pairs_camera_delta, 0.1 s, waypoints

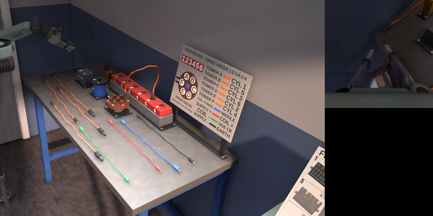R -579 -389 2100, 61 37 70, 11 83 -54, 23. Base. Camera 909, 7 -87 -50

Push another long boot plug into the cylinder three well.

position x=+3 y=-2 z=-1 rotation rx=-5.7 ry=-2.3 rz=-3.8 grip=+6 | base forward=+0 left=+1 turn_left=+0.0
